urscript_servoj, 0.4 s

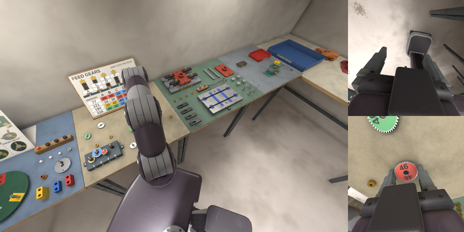R joints 54 42 38 81 0 18 -82, 286 -505 23, 0 0 -100, 46 -89 0, 56. L joints 18 17 5 126 0 32 -18, 357 282 237, 0 0 -100, 0 -100 0, 94. Torso joints 820. Base. Head -72 54. Camera -36 -72 826, 18 -55 -81, -95 -30 0
servoj([0.9502, 0.7369, 0.6645, 1.4203, -0.0007, 0.3200, -1.4227]) # right
rq_move(103) # right
servoj([0.3102, 0.2928, 0.0838, 2.1998, 0.0002, 0.5666, -0.3103]) # left
rq_move(0) # left
set_torso([0.820])
set_base([0.000, 0.000, 0.0000])
set_head([-1.2627, 0.9502])

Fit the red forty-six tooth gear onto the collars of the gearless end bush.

servoj([0.7335, 0.5455, 0.6949, 1.5885, 0.0137, 0.3089, -1.4420]) # right
rq_move(130) # right
set_base([0.000, 0.000, -0.0003])
